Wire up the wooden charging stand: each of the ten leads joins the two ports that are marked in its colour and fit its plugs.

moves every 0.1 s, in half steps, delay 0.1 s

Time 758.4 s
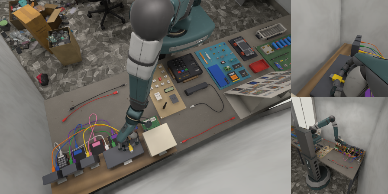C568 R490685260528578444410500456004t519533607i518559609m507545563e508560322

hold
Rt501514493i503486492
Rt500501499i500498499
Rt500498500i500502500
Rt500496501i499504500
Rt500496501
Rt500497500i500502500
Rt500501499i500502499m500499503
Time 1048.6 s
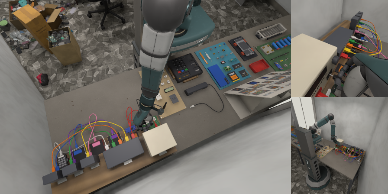C568 R510693286542585468414527458000t520536607i518556609m506545563e514554324

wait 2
R500500497
R502500496
R502500493499500498500
R503500490
R504500489
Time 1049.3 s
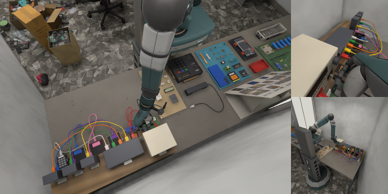C568 R511693285543585468414527458000t520536607i518556609m506545563e515554323

R503500490
R501500492
hold
hold
hold
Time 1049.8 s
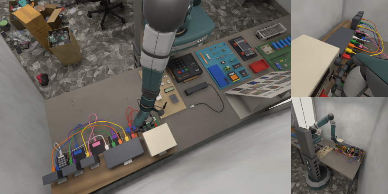C568 R511693284543584468414528458000t520536607i518556609m506545563e515554323

R501500492
hold
R500500490
R502500489500500500500
hold
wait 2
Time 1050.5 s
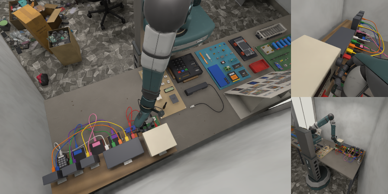C568 R511693283543584468414528458000t519536607i518556609m506545563e515554323

R500500493
hold
R501500492
hold
hold
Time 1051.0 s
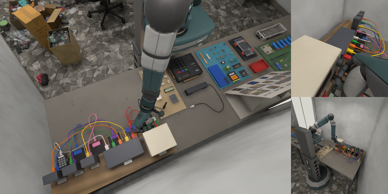C568 R511693283543584468414528458000t519536607i518556609m506545563e515555323

R501498494t501513493i503487492
R503498498t501500500i500499500
Rt500498500i500502500
R500496500t500495501i499504500
R494488515500502500500t499492501i499507499m500499503
R486474531500506500500t499496499i500506498m500499506
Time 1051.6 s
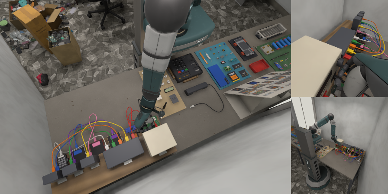C568 R512692283543584468414528458004t519534607i518560609m506545563e515553324

R476458545500510500500i500504499
R468448551501510502500t499501499i500500499m500500506
R454454549506502508500m500500505
R438466544515492514500m500499505
R432478536519484516500i500499500m500500502
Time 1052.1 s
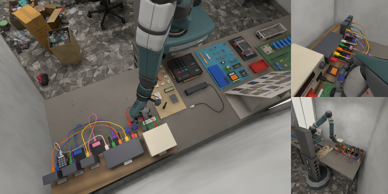C568 R502681295538587468411526463008t518531607i518564608m507544571e511541336

R431486532522478516500m500500502
R433490528522476516500
R436490525520476513500
R445490524517478510500
R456492518515482506500
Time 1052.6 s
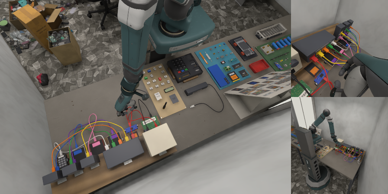C568 R485678304530595492417522450007t518531607i518563608m507544574e505537345

R474496512508490504500
hold
hold
hold
R470500487500504500500
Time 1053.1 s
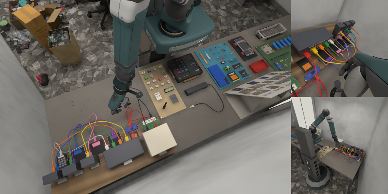C568 R480677306528596499419523446007t518531607i518563608m507544574e504537347

R441498474500508500500
R416496465500510500500
R406496461500510500500
R403496460500510500500
R402496459500510500500
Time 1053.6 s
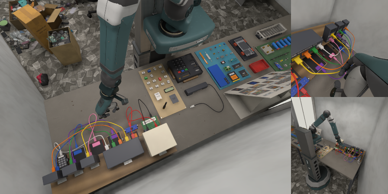C568 R462677298528596497415524452007t518531607i518563608m507544574e496542346

R400494460498510501500
R400494460498508501500
R404496462498508501500
R408496464498506501500
R420496467498506501500
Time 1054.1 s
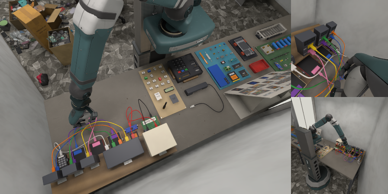C568 R435675286528596495412524459007t518531607i518563608m507544574e486553343

R436496475
R463498488498502501500
hold
hold
R500498500500500500500
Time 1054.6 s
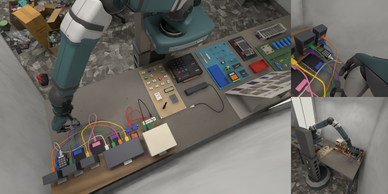C568 R424675282527596494411523462007t518531607i518563608m507544574e483558342

R500500500
hold
hold
hold
R493486528500504500500t499489501i499512500
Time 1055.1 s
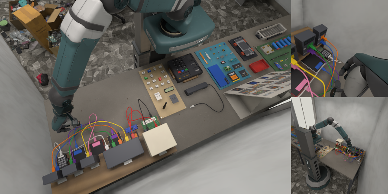C568 R424675282528596494411523462007t518531607i518563608m507544574e483558342

R486474555502508499500t497484506i497522510
R482464576503510498500t498479514i497524516
R479460586505512496500t498481515
R476458588505514496500
R478462584503514498500
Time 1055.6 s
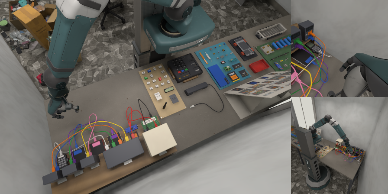C568 R419665301529596494408526472046t515506622i514589624m507544574e483548353

R481466574503512498500
R484474559503508498500i501500500
R490486533502504499500
hold
R500500503
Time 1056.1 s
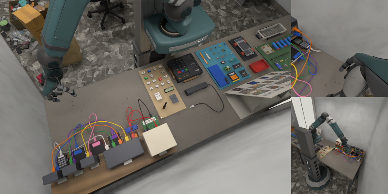C568 R416660313529595493406527478047t515504623i515589624m507544574e484543360

hold
hold
hold
hold
hold
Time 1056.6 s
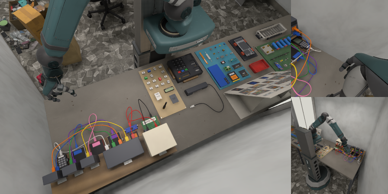C568 R416660314529595493406527478047t515504623i515589624m507544574e484543360

hold
hold
hold
hold
hold
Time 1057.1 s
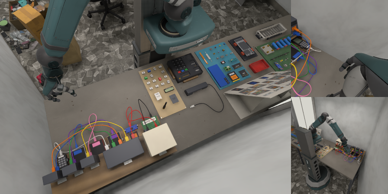C568 R416660314529595493406527478047t515504623i515589624m507544574e484543360

done
